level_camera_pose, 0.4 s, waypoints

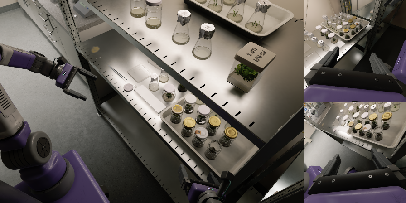R 147 685 226, -7 62 78, 95 29 -14, 94. L -266 667 584, 85 49 -16, -28 19 -94, 94. Camera 952, 0 79 61, 100 -1 0
R537671306493562578595529486094 L433667396585549484472519406094

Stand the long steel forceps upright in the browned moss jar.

R537674306493562578595529485094 L443675428582555515504521402094
